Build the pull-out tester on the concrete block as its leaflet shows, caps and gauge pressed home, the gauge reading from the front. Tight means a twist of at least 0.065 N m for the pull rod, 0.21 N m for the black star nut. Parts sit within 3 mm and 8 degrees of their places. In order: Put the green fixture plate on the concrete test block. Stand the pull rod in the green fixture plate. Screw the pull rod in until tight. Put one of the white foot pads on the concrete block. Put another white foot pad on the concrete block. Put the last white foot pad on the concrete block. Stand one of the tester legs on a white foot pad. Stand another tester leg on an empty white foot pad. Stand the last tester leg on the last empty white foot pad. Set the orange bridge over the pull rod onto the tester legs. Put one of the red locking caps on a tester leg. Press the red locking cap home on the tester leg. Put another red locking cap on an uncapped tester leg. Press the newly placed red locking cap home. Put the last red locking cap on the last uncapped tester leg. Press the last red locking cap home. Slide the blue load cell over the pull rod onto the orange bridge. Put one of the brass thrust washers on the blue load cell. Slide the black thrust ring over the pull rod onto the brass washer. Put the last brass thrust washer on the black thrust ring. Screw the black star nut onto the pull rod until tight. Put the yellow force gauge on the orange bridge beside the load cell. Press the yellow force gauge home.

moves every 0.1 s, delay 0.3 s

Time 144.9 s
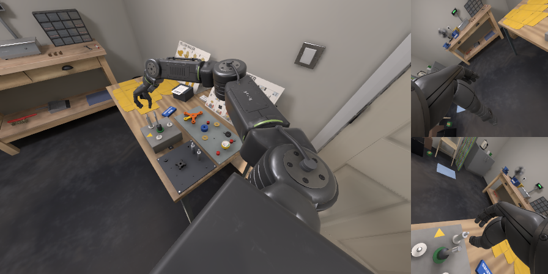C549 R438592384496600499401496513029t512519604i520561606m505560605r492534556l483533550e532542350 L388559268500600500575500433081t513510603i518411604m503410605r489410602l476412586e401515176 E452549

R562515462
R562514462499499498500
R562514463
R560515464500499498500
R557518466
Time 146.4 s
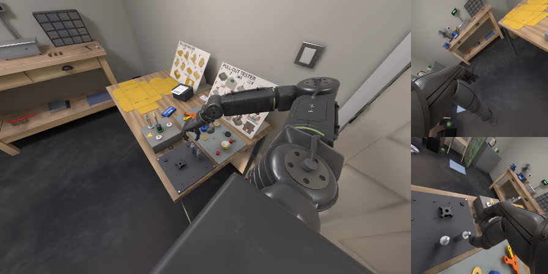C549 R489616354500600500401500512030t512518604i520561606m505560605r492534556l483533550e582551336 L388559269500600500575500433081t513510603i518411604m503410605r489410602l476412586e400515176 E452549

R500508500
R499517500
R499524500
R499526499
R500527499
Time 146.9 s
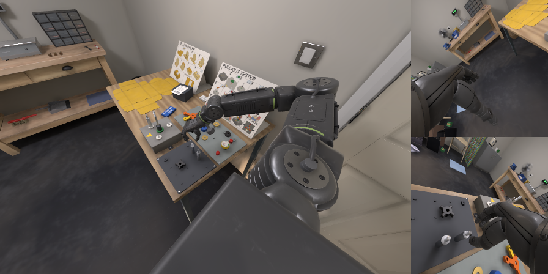C549 R489618354500600500401500512030t512518604i520561606m505560605r492534556l483533550e581551336 L388559269500600500575500433081t513510603i518411604m503410605r489410602l476412586e400515177 E452549

R500527499t500503500i500496500m500497500
R501523499t500505500i500494500m500495500
R501517499t500505500i500494500
R501509499t500505500i500494500m500495500
R500504499t500504500i500494500m500495500
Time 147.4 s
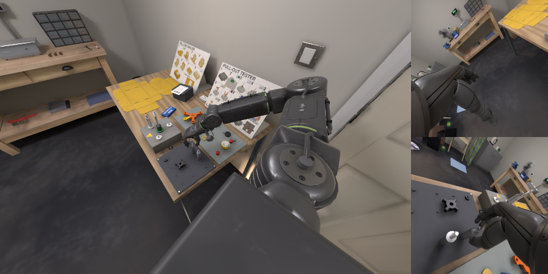C549 R489629354500600500401500512027t512520604i520558606m505559605r492534556l483533550e577552339 L388559269500600500575500433081t513510603i518411604m503410605r489410602l476412586e400515176 E452549

Rt500504500i500494500m500495500
Rt500502500i500493500m500495500
Rt500499500i499499499m500495500
Rt501504499i499496498m500499499
Rt501510497i499496498m500499498r500500498l500500499
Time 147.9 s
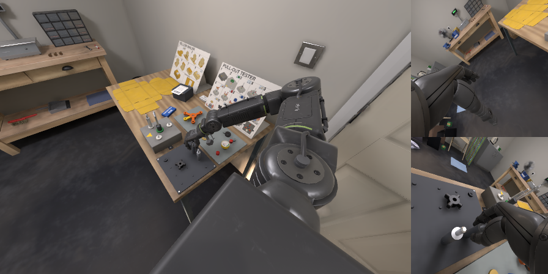C549 R489633354500600500401500512013t512525605i521550606m505551605r492534556l483533550e576553340 L388559269500600500575500433081t513510603i518411604m503410605r489410602l476412586e400515177 E452549

R501499499t501512497i499495499m500499499l500500498
Rm500497499r500500497
Rt501509498i499494498l500500498
R500496499i498493498m499495498r500500498l500500498
R500490499r500500498
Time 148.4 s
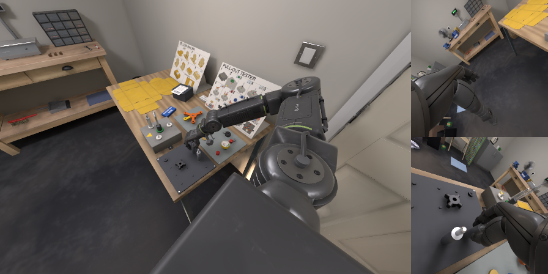C549 R489633354500600500401500512012t512526604i521550606m505551605r492534554l482533548e576553339 L388559269500600500575500433081t513510603i518411604m503410605r489410602l476412586e400515176 E452549

R500483499
R500477499t502510497i499494498m500497499r499500498l500501498
R495474505r499500498
R485474516t502512496i499493497m500496498r500500498
R473475528t501512496i499492497r500501498l500501498e474491515 Le500500502
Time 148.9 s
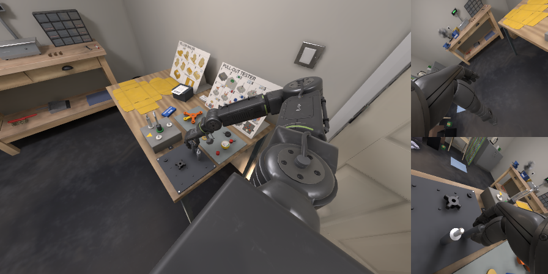C549 R489629354500600500401500512011t512526605i520549606m505550605r492534551l482533546e578552338 L388559269500600500575500433081t513510603i518411604m503410605r489410602l476412586e400515176 E452549

R464478537
R460479543
R458480544r500501499
R458480544
R458480544
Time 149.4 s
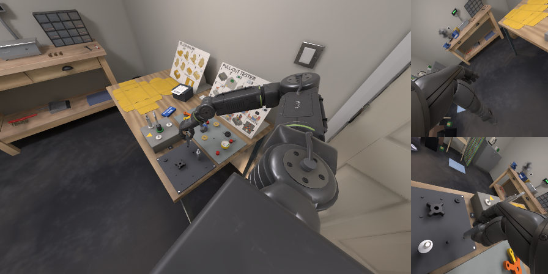C549 R480620364500600499401500512011t512526604i521549606m505550605r492535548l482535543e568549344 L388559269500600500575500433081t513510603i518411604m503410605r489410602l476412586e400514177 E452549

R459481543
R460482542e445501508
R466488534e451501505
R476498524
R487504513
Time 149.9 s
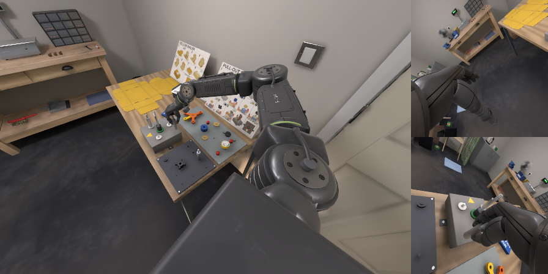C549 R462612383500600499401500512011t512526604i521549606m505550605r492535547l482535543e547548349 L388559268500600500575500433081t513510603i518411604m503410605r489410602l476412586e400514176 E452549

hold
R500502501
hold
Rt503512497m500495498r500501499
hold
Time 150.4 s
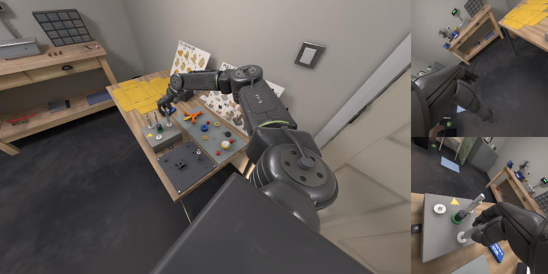C549 R454611391500600499401500512011t512526604i521549606m505550605r492535547l482535543e537549350 L388559268500600500575500433081t513510603i518411604m503410605r489410602l476412586e400515176 E452549

R500499499
R500502499500500502500
R501505499500500504500
R501507499500500504500
R501508499500500503500
